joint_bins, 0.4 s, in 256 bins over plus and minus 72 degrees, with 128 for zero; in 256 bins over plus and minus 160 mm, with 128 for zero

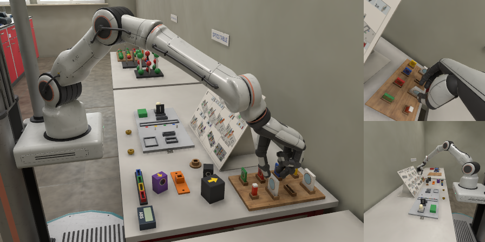R joints 43 45 70 25 48 -78, 685 -433 99, 0 -1 -100, 100 -1 0, 25, tips 21 44 177, 33 90 178, 9 89 178, -14 57 93, -30 56 85. Torso joints 471. Base. Camera 248 -1117 592, 21 89 -40, 97 -23 -1

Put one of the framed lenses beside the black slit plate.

127 131 129 131 124 128 37 128 130 128 128 126 128 128 127 128 128 128 128 128 128 128 128 128 128 128
